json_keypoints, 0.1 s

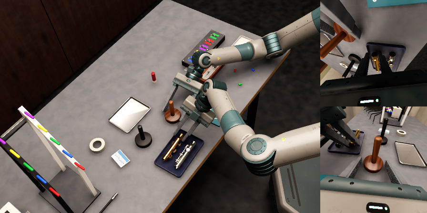R 765 -77 21, 52 69 -50, 80 -60 0, 84. L 736 36 31, 54 22 -81, -77 52 -37, 31. Camera 657 840 1309, 10 -59 -80, -99 -2 -11
{"right": {"points": [703.6, -160.7, 80.9, 723.8, -46.4, 20.7, 807.1, -108.3, 20.5]}, "left": {"points": [670.9, 10.1, 128.2, 716.1, 49.5, 21.2, 755.2, 23.3, 40.1]}}

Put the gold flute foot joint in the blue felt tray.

{"right": {"points": [703.8, -160.9, 81.1, 724.0, -46.6, 20.9, 807.3, -108.4, 20.8]}, "left": {"points": [666.1, 8.0, 137.1, 711.2, 47.5, 30.0, 750.4, 21.3, 48.9]}}
